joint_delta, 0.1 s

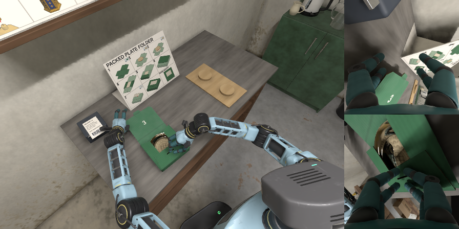R joints 51 22 -56 100 -116 75 -2, 485 49 871, 16 57 -81, -41 -71 -58, 6, tips 18 -11 131, 19 11 130, -19 14 131, -19 -11 131. L joints 56 23 -41 50 -114 35 -27, 772 193 877, 78 -39 -50, 42 -27 87, 69, tips 19 43 131, 19 -43 131, -19 -43 131, -19 43 131. Torso joints 628. Base. Camera 146 249 1745, 48 -28 -83, -51 -86 0

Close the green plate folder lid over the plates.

R500501503505501507519539t500500500i500538504m500498500r500500500 L480531516568532521500501t500500500i500500501m500500500r500500500 B500500500
